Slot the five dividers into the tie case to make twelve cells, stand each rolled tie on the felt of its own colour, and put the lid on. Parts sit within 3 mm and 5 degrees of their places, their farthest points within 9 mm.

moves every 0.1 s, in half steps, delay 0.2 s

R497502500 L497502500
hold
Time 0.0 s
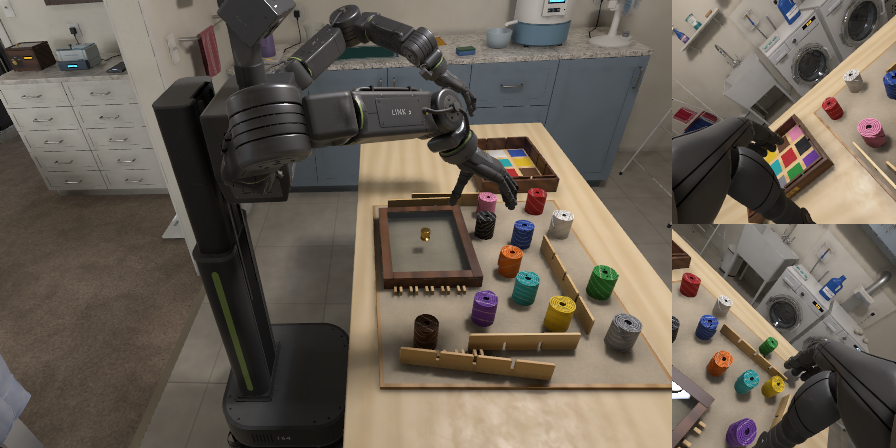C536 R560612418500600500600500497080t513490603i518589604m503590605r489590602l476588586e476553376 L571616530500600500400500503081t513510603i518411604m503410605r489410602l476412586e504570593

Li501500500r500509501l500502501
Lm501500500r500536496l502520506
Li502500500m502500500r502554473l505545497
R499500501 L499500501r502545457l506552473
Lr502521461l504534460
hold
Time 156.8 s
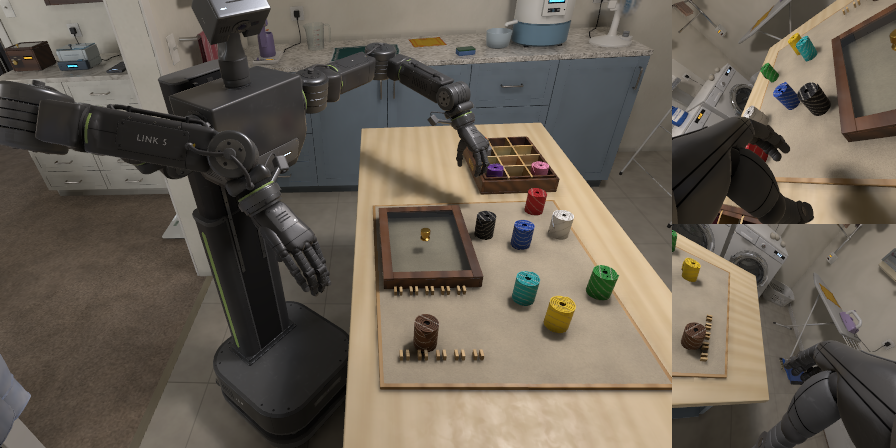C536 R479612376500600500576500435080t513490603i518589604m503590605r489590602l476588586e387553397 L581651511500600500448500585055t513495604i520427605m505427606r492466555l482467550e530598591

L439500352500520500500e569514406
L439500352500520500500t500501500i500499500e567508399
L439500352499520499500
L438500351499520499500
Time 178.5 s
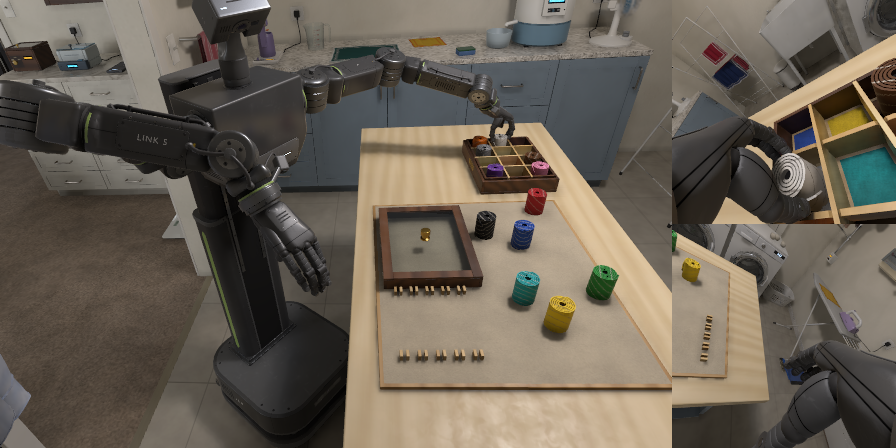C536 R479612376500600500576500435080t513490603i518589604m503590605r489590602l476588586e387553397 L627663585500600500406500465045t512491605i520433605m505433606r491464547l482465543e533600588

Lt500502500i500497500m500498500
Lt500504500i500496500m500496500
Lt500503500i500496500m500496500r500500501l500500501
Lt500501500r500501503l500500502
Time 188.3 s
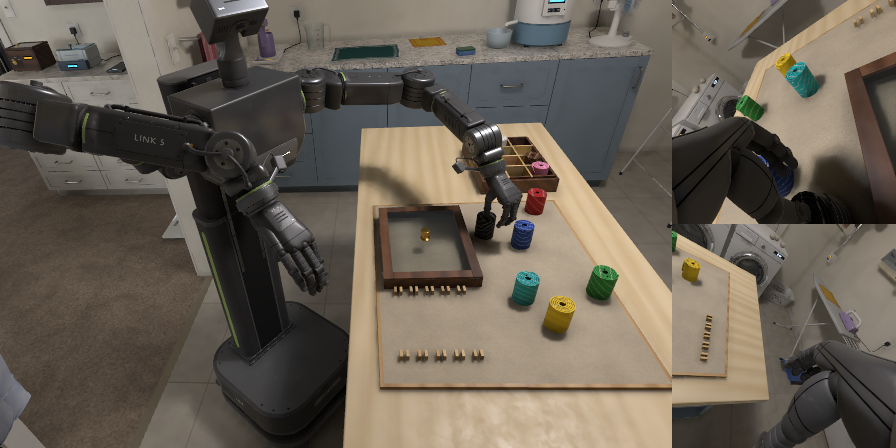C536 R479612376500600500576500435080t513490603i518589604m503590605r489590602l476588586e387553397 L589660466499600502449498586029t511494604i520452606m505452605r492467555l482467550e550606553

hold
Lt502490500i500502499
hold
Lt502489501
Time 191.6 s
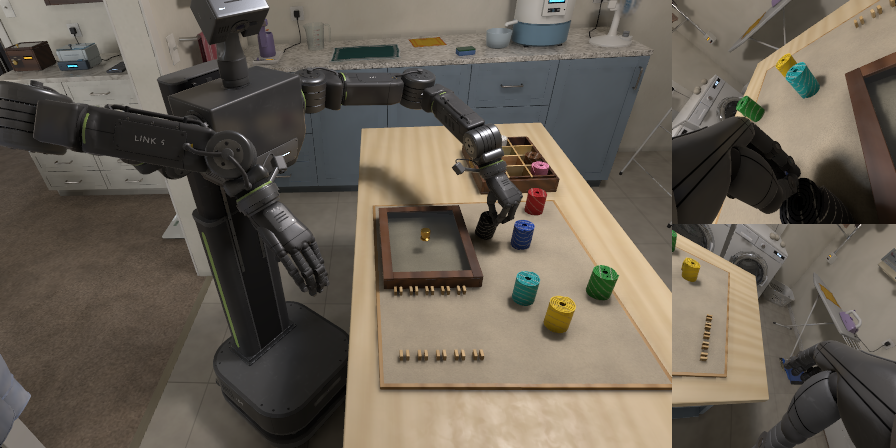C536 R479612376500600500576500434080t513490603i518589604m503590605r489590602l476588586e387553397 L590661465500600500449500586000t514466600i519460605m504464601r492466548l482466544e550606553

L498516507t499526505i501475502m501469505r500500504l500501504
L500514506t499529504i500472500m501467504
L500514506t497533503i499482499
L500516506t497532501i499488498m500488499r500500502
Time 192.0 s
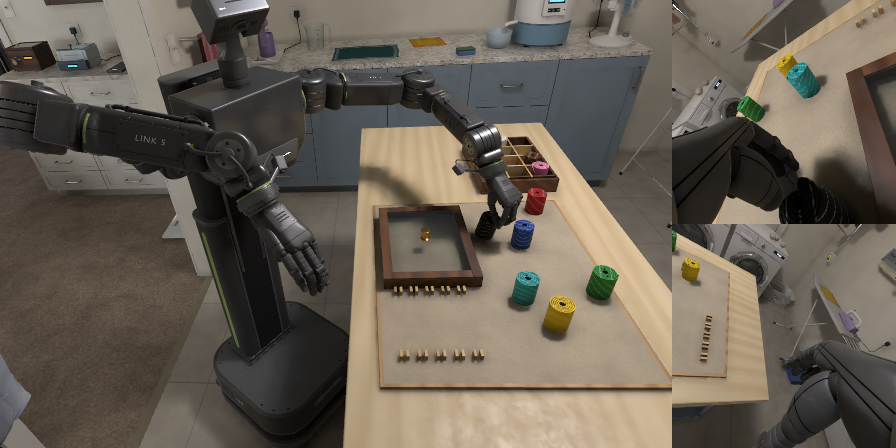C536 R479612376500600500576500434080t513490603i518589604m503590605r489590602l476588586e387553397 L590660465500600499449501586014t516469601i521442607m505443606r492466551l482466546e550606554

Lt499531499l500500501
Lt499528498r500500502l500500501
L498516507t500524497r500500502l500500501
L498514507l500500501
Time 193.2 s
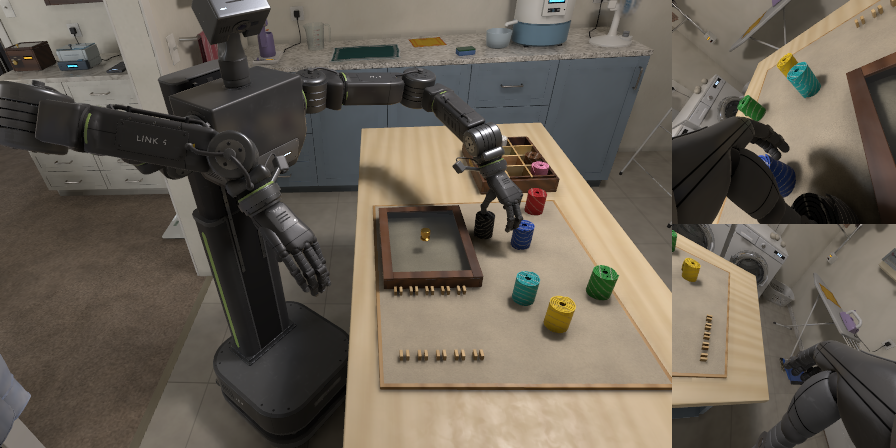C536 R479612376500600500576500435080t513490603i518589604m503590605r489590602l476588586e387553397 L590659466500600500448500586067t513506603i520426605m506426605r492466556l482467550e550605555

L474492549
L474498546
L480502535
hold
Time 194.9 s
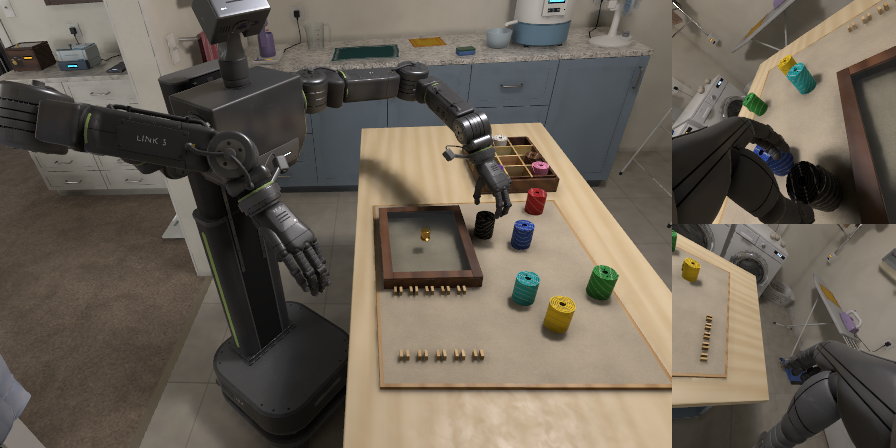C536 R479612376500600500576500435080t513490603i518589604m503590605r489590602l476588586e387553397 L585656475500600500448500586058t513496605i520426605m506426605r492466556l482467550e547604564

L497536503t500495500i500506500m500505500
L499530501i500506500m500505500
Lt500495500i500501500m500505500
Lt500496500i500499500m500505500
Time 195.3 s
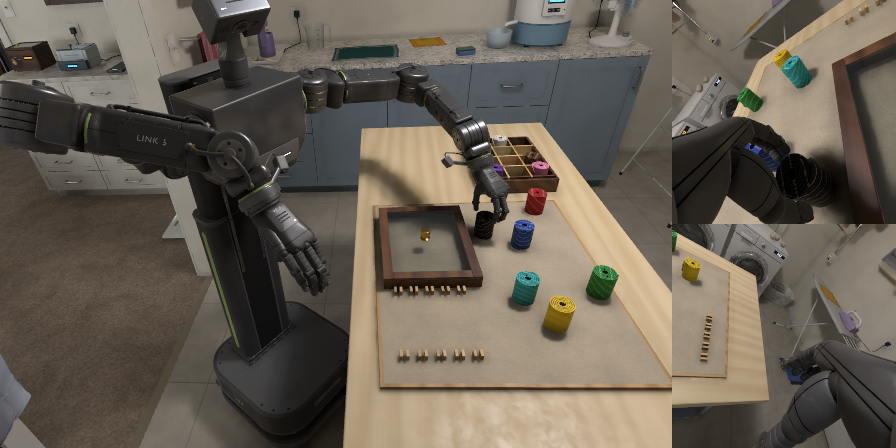C536 R479612376500600500576500435080t513490603i518589604m503590605r489590602l476588586e387553397 L585662475500600500448500586050t513493605i520430605m506430605r492466556l482467550e547605564

Lt500496500m500505500
Lt500499500i500501500m500501500
Lt500495500i500504500m500502499r500500499
Lt500490499i499506500m500504499r500500497l500500498
Lt500488499i499506500m500506499
hold
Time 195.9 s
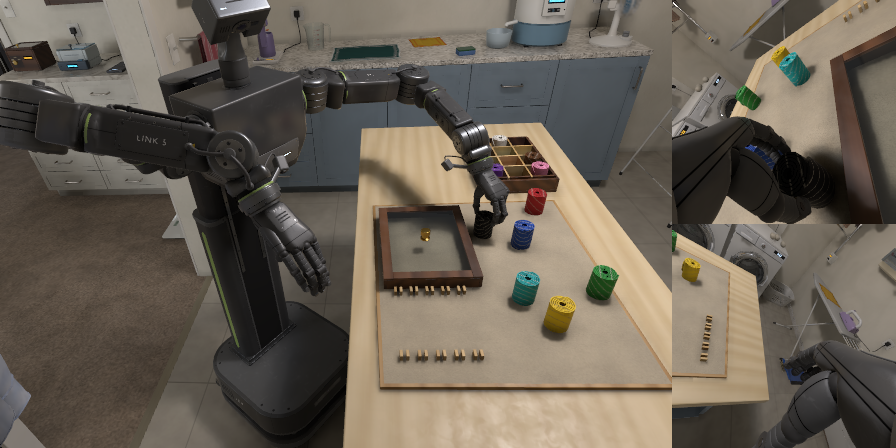C536 R479612376500600500576500435080t513490603i518589604m503590605r489590602l476588586e387553397 L585663475500600500448500586045t513490605i520431605m506433605r492466555l482467550e547606564

L499498501t501488499i500507500m500507499r500500498l500500498
L499484501r500500498
L500464503r500500498l501500498
L504434510t501487498r500500498l501499498
L513410523
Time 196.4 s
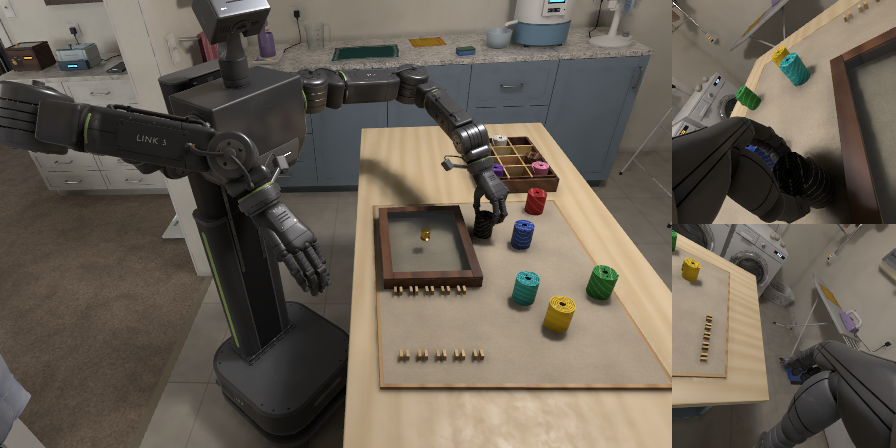C536 R479612376500600500576500435080t513490603i518589604m503590605r489590602l476588586e387553397 L585662475500600500448500586044t513489605i520432606m506434605r492466551l482467546e547605564

L531400551500494500500i499506499r500500498l500500498
L548404578500488500500
L564428604500484500500
L576454620500480500500r499499499l500499499
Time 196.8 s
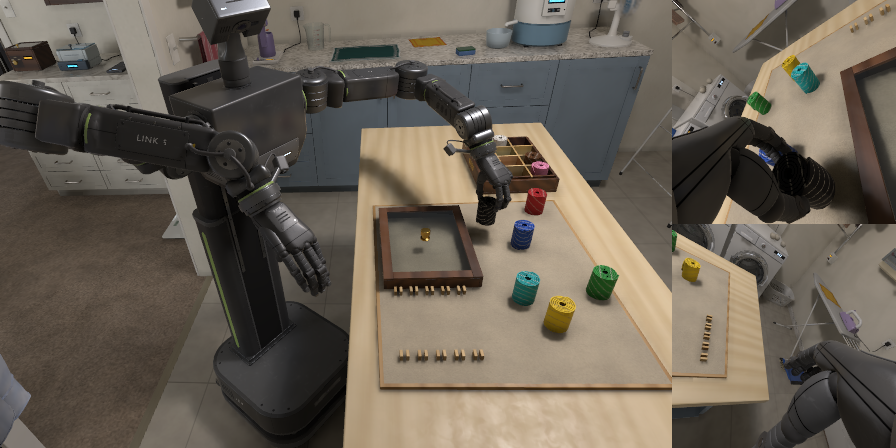C536 R479612376500600500576500435080t513490603i518589604m503590605r489590602l476588586e387553397 L588650479500600500447500585044t513489604i520432606m506434605r492466549l483466544e545601569

L583476630500480500500e474484551
L586490636500478500500e474486546
L587496638500478500500
L588500639500478500500r500499499
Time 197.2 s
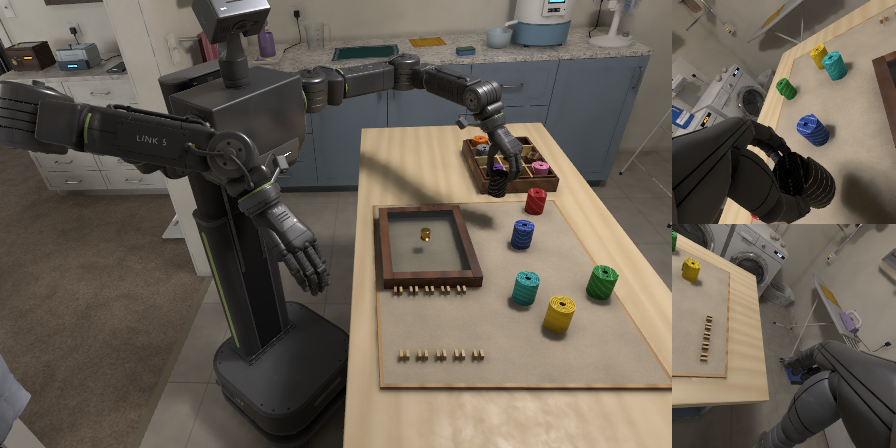C536 R479612376500600500576500435080t513490603i518589604m503590605r489590602l476588586e387553397 L599642497500600500439500579044t513489604i520432605m506434605r491465548l482465543e541599577

L588504639501480499500
L586506636501482499500
L580510628501482499500
L569516613501484499500
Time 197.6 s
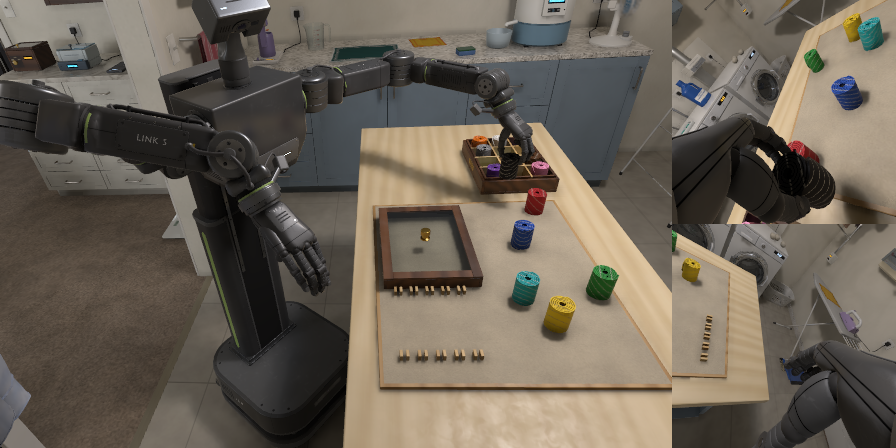C536 R479612376500600500576500435080t513490603i518589604m503590605r489590602l476588586e387553397 L613642517499600500431500572044t513489604i520432605m506434605r491465547l482465543e539598580

L551524584501484499500
L533530556501486499500
L517524530501488499500
hold
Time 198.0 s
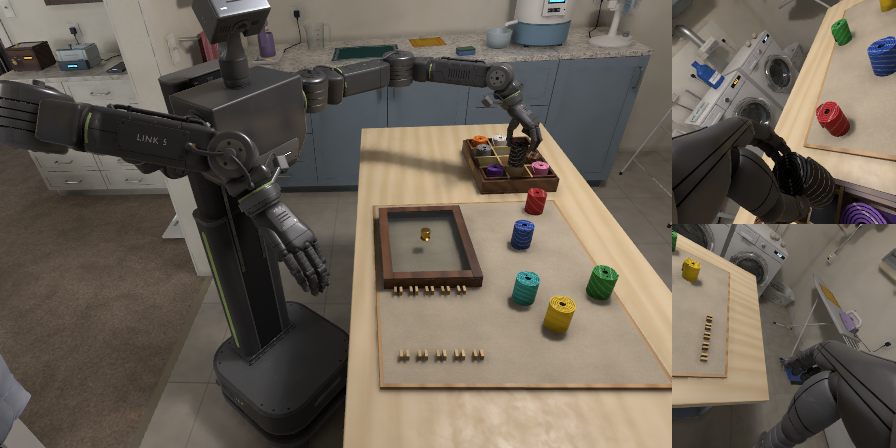C536 R479612376500600500576500435080t513490603i518589604m503590605r489590602l476588586e387553397 L623644534500600500425500566044t513489604i520432605m506434605r491465547l482465543e539599579

hold
hold
hold
hold
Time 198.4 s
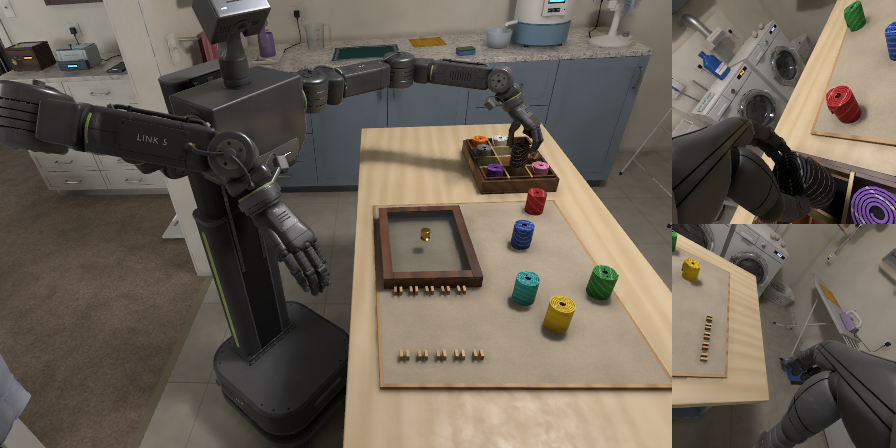C536 R479612376500600500576500435080t513490603i518589604m503590605r489590602l476588586e387553397 L625647536500600500423500563044t513489604i520432605m506434605r491465547l482465543e540600579

hold
L497500500
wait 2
L499514501
L500530503
L500552503
L500568503
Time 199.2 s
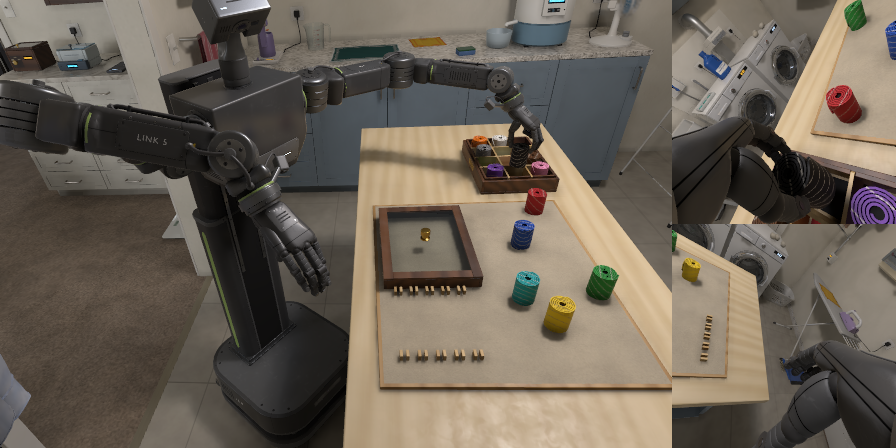C536 R479612376500600500576500435080t513490603i518589604m503590605r489590602l476588586e387553397 L625647536500600500422500563044t513489604i520432605m506434605r491465547l482465543e540600579

L499572501
L499566501
L499552501
L499540501t501491499i500505500m499505499
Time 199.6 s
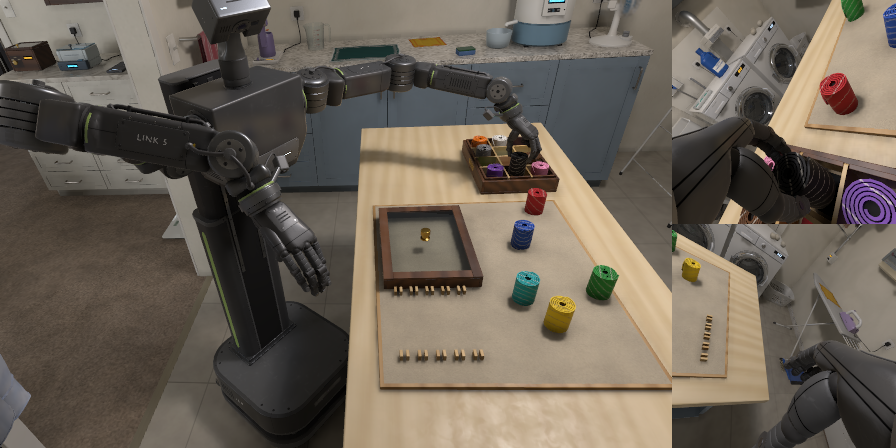C536 R479612376500600500576500435080t513490603i518589604m503590605r489590602l476588586e387553397 L625656536500600500422500563044t513489604i520432605m506434605r491465547l482465543e540602578

L497526500t500497500i500502500m500502500
L497516500t500501500i500499500m500499500
Lt500501500i500499500
Lt500501500i500498500m500498500
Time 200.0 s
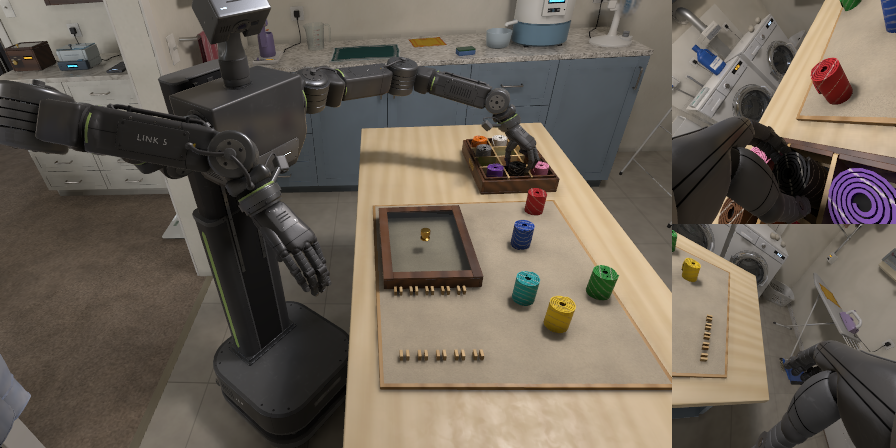C536 R479612376500600500576500435080t513490603i518589604m503590605r489590602l476588586e387553397 L625663536500600500422500563044t513490604i520432605m505433605r491465547l482465543e541604577

Lt500502500i500497500m500497500
Lt500504500i500496500m500496500
hold
Lt500502500i500499500m500497500r500500501l500501501
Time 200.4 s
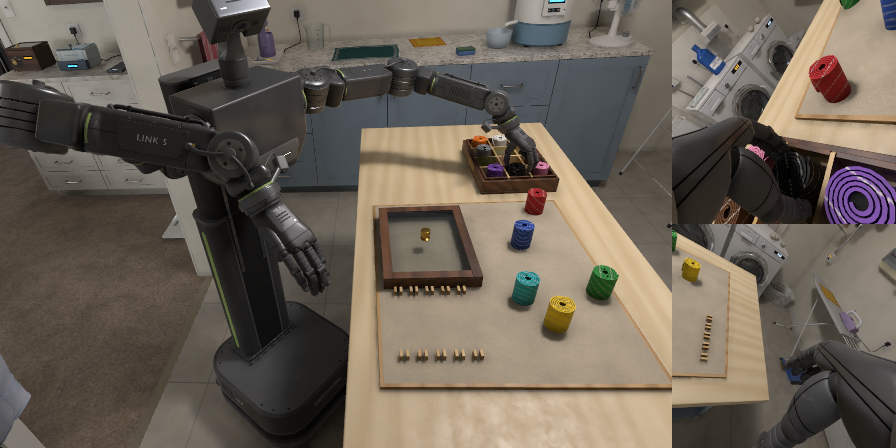C536 R479612376500600500576500435080t513490603i518589604m503590605r489590602l476588586e387553397 L625663536500600500422500563050t513492604i520429605m505431606r491465547l482465543e541604577

L499498501
L497484500r500502502
L497466494r500502503l500501504
L490446474t500499500r500501505
L484432447e498478504
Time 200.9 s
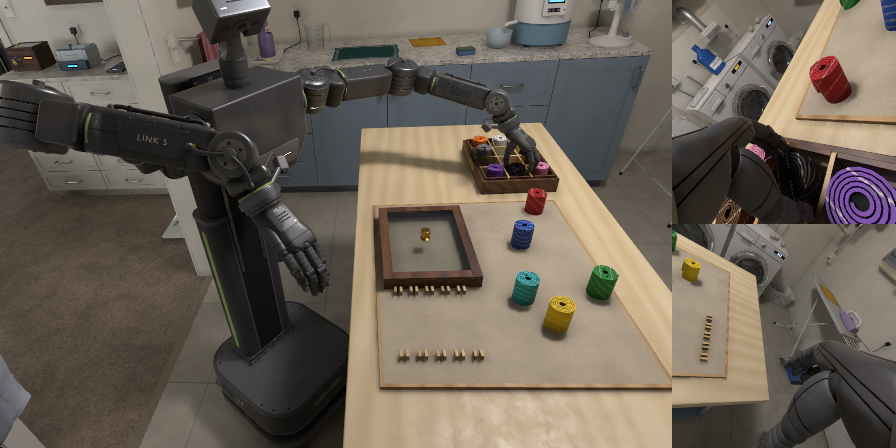C536 R479612376500600500576500435080t513490603i518589604m503590605r489590602l476588586e387553397 L625663536500600500422500563055t513495604i520427605m505427605r492466549l482466544e541604577

L472438414e504478496
L466450384r500500502l501500501e515480481
L458470364l501500501e518490470
L456484353t500501500i500499500r500500502l500500501
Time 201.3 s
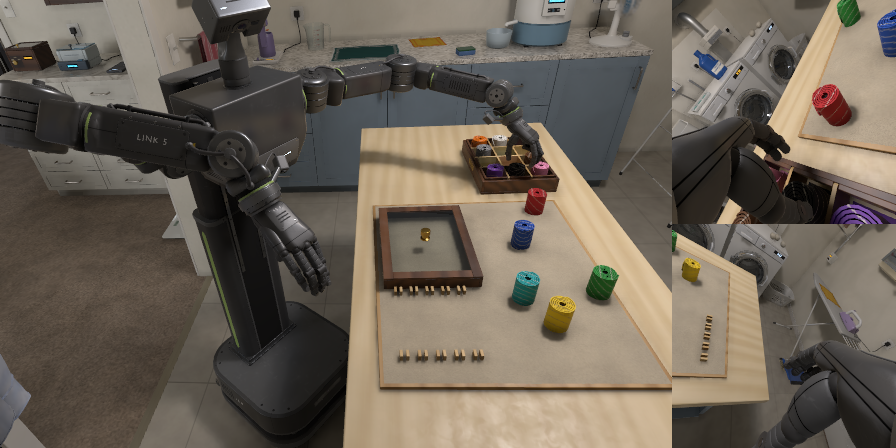C536 R479612376500600500576500435080t513490603i518589604m503590605r489590602l476588586e387553397 L623653528500600500422500563054t513494604i520427605m505427605r492466553l482467548e540601578

L452494348l500500502
L453498347
L453500347
L453500347m500499500
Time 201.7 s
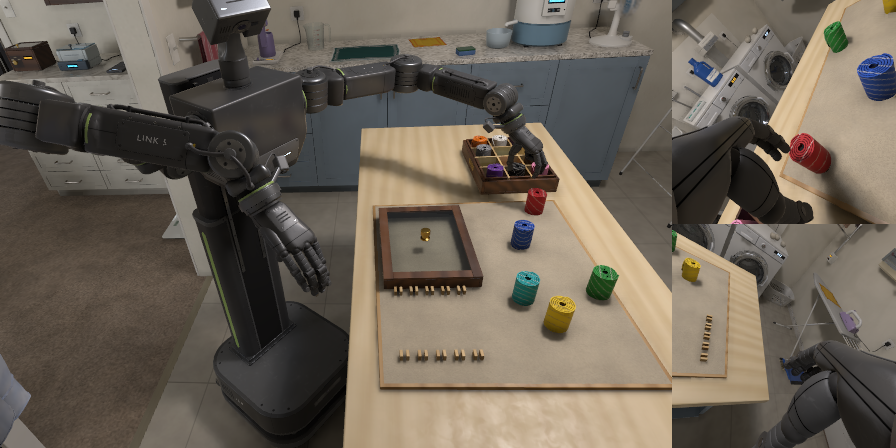C536 R479612376500600500576500435080t513490603i518589604m503590605r489590602l476588586e387553397 L616651504500600501422499563055t513495604i520427605m505427605r492466556l482467550e545601570

L452500345
L453500347e529498402
L453500347
L453500347
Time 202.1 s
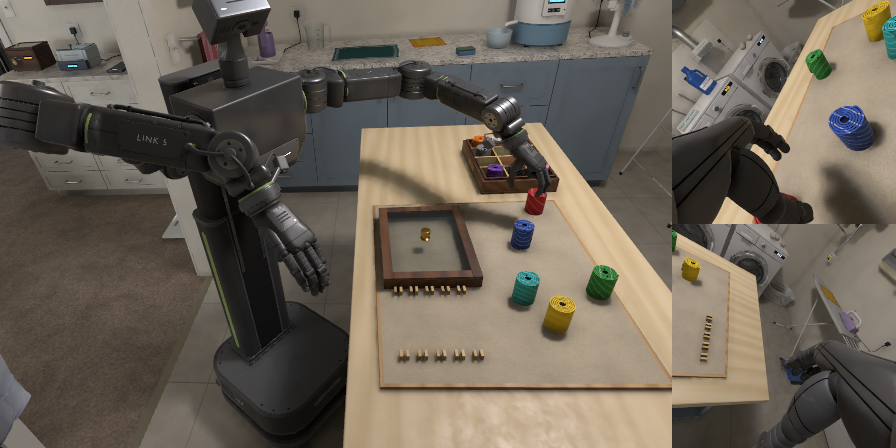C536 R479612376500600500576500435080t513490603i518589604m503590605r489590602l476588586e387553397 L609651480500600501422499563056t513495604i520427605m506426605r492466556l482467550e550602557

L452500348
L453500347t500501500i500499500m500499500
L453500347
L453502347e489502365
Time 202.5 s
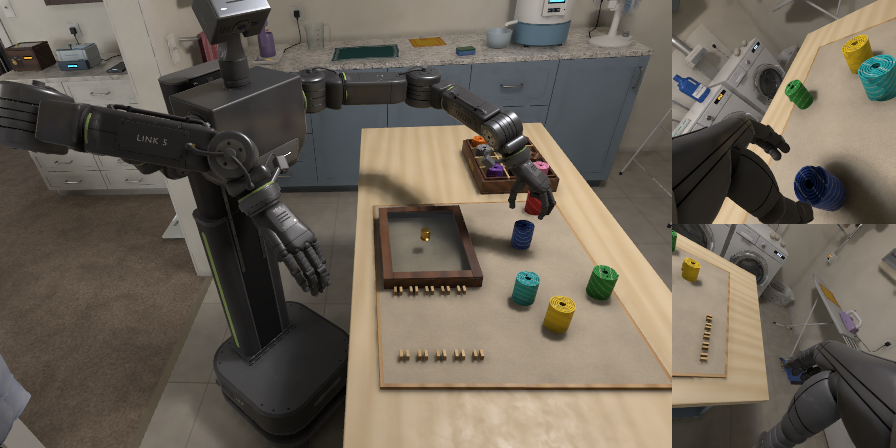C536 R479612376500600500576500435080t513490603i518589604m503590605r489590602l476588586e387553397 L603651460500600501422499563056t513495604i520427605m506426605r492466556l482467550e552602544

L452502348e480498363
L452504351
L456510361
L461516378
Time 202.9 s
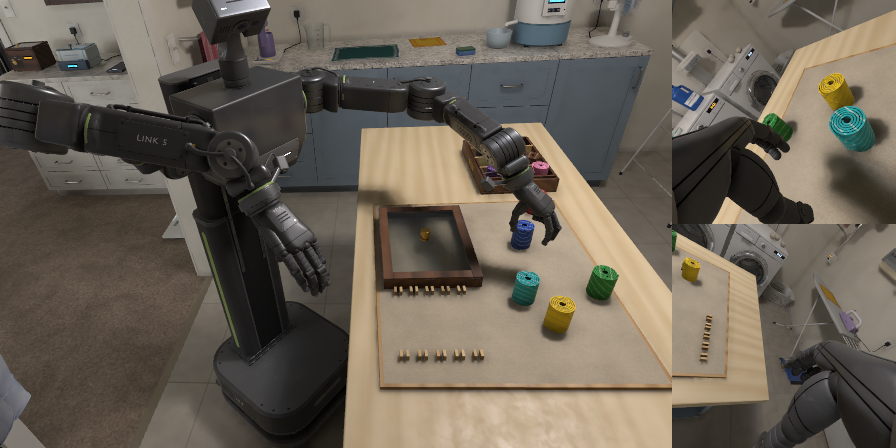C536 R479612376500600500576500434080t513490603i518589604m503590605r489590602l476588586e387553397 L596651434499600501422499563057t512496604i520426605m506426605r492466556l482467550e550602519

L471526410
L481530441
L490524471
hold
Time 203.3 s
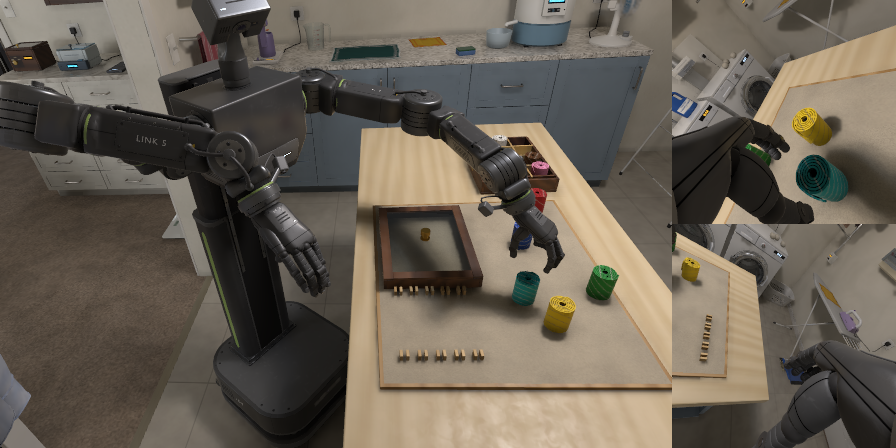C536 R479612376500600500576500435080t513490603i518589604m503590605r489590602l476588586e387553397 L591653419499600501422499563057t512496604i520426605m506426605r492466556l482467550e545603505

L499506499
hold
hold
hold
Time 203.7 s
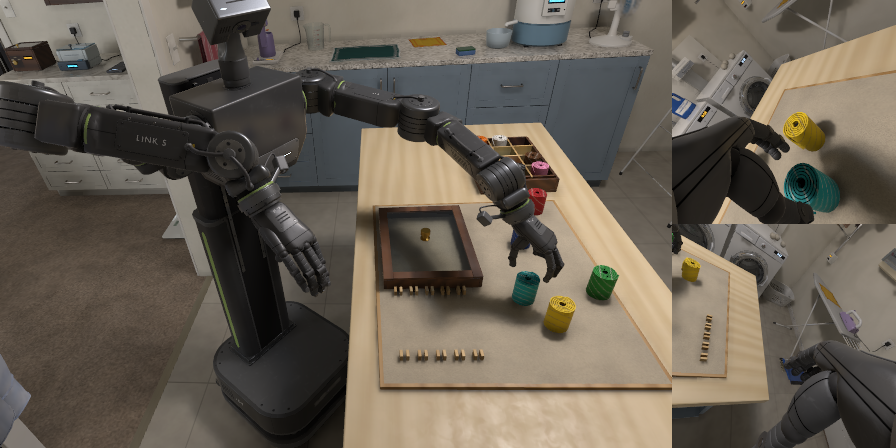C536 R479612376500600500576500435080t513490603i518589604m503590605r489590602l476588586e387553397 L590655416500600500422500563057t512496604i520426605m506426605r492466556l482467550e543605500

hold
hold
L501502504
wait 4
L498510504
L497522506
L498532507
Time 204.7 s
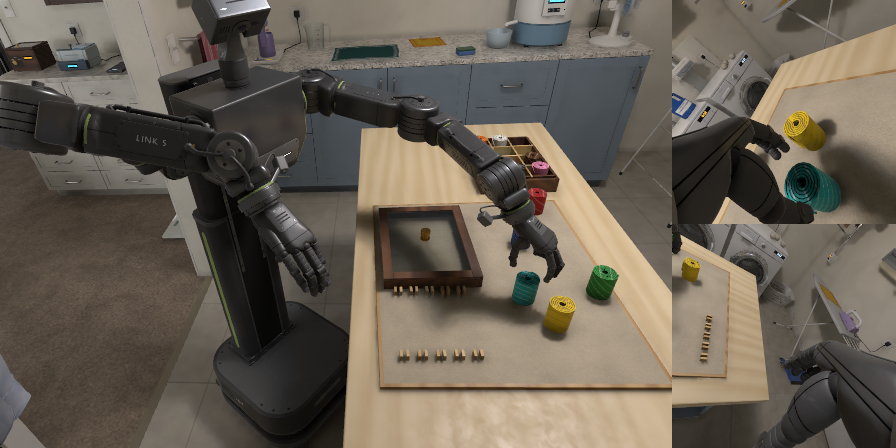C536 R479612376500600500576500435080t513490603i518589604m503590605r489590602l476588586e387553397 L591656416500600500422500563057t512496604i520426605m506426605r492466556l482467550e543605500

L497538506t500497500i500502500m500503500
L498534504t500495500i500504500m500505500
L497528503t500495500i500504500m500505500
L499520501t500495500i500505500m500505500
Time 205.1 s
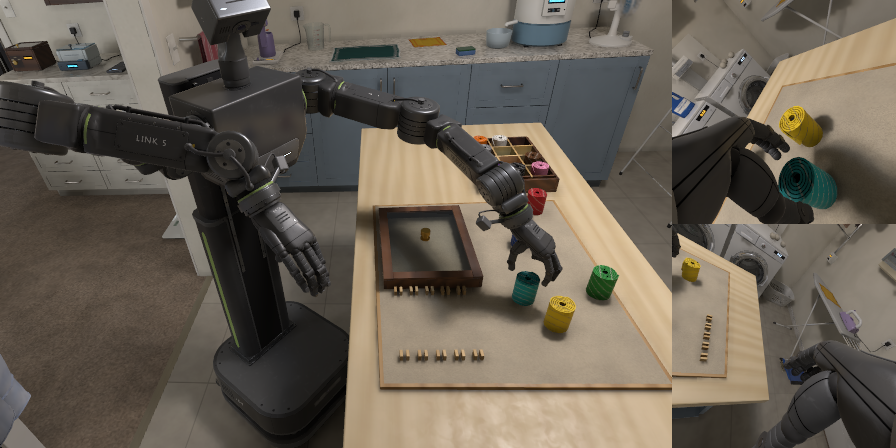C536 R479612376500600500576500435080t513490603i518589604m503590605r489590602l476588586e387553397 L591659417500600500422500563057t513495604i520426605m506426605r492466556l482467550e543607501

Lt500496500i500505500m500505500
Lt500496500i500505500m500502500
Lt500499500i500501500
Lt500494500i499502500m500503499r500500499l500500499
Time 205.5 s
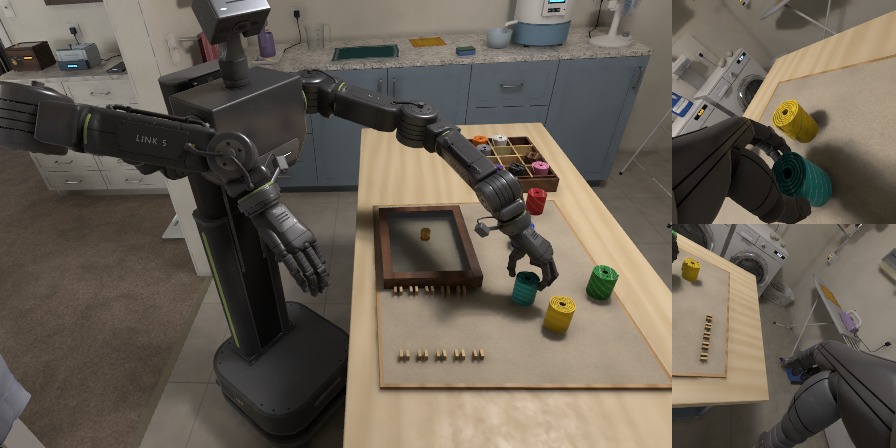C536 R479612376500600500576500435080t513490603i518589604m503590605r489590602l476588586e387553397 L590663417500600500422500563046t512491605i520432606m505432606r492466556l482467550e542609500

Lt501489499i499504500m500505499r500500497l500500498
Lt501487499i499505500m500506499l501500498
Ll501500498
L500500503t501487499i500507499m500507499r500500498l501499498
L500486503r500500498
L500466506r500500498l500500498
